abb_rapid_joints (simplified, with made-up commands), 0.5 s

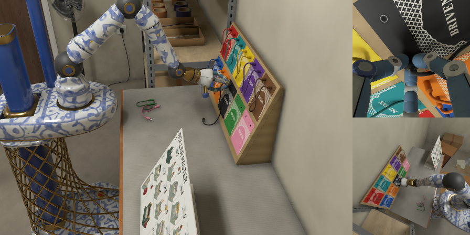R joints -7 44 -9 110 -13 -42 -107, 725 27 171, 91 12 -39, -30 84 -45, 8, tips 0 -12 146, 10 5 146, -11 5 146. Torso joints 586. Base. Camera 326 -1332 963, 10 81 -57, 99 -13 -1
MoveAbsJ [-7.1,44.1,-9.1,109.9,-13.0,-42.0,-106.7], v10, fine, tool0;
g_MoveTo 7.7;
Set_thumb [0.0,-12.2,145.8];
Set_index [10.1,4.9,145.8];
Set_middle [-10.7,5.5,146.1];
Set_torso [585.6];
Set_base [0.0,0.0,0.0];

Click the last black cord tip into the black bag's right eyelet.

MoveAbsJ [-7.1,41.3,-9.6,114.1,-14.0,-43.3,-107.0], v40, fine, tool0;
g_MoveTo 23.0;
Set_thumb [0.0,-19.2,146.8];
Set_index [16.9,9.6,146.7];
Set_middle [-16.7,9.9,147.1];
Set_base [0.1,0.0,0.0];
